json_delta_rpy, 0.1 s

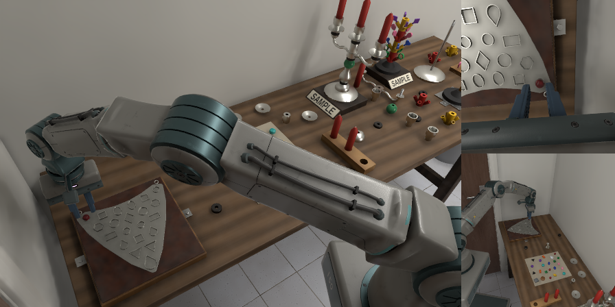R 686 -267 62, 1 1 -100, 89 46 1, 23. Base. Camera 381 229 746, -4 -70 -71, -100 3 2

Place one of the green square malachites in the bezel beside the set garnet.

{"arm": {"position": {"x": -14.1, "y": -6.0, "z": 6.6}, "rotation": {"roll": 0.0, "pitch": 0.0, "yaw": 0.2}, "grip": 0.25}}
